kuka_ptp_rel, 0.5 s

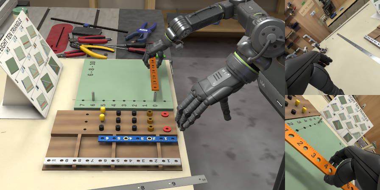R joints 91 104 -103 125 55 -52 41, 405 -452 98, 1 -9 -100, 99 -14 3, 23, tips 13 21 104, 20 57 105, 5 57 105, -8 35 47, -18 35 43. L joints 162 63 -132 106 102 -77 36, 471 318 394, 0 0 -100, -100 0 0, 81, tips 13 10 103, 18 -89 104, 3 -90 105, -11 -90 102, -24 -88 86. Torso joints 769. Base. Camera 710 879 829, -16 -82 -54, -98 17 3

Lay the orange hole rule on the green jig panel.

R: PTP_REL {A1 0.16, A2 0.11, A3 -0.13, A4 0.39, A5 -0.20, A6 -0.20, A7 0.27}
R: GRIP(8.1)
L: PTP_REL {A1 0.05, A2 0.01, A3 0.01, A4 0.05, A5 0.01, A6 -0.04, A7 0.03}
